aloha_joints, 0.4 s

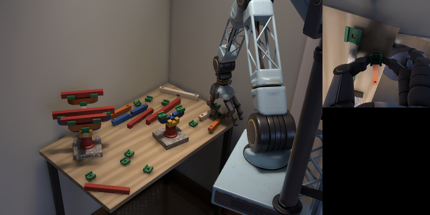R joints 57 39 3 117 -8 26 139, 378 -467 52, -4 0 -100, -99 11 4, 26, tips 0 -26 175, 30 95 176, 0 23 177, -30 95 177. Torso joints 469. Camera -102 1186 1226, 36 -74 -56, -89 -45 1
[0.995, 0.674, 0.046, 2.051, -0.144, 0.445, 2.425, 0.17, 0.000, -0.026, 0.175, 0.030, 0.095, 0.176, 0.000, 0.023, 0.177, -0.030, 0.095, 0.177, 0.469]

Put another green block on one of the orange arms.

[0.995, 0.672, 0.046, 2.048, -0.143, 0.450, 2.424, 0.19, 0.000, -0.027, 0.175, 0.030, 0.095, 0.176, 0.000, 0.024, 0.178, -0.030, 0.095, 0.176, 0.469]
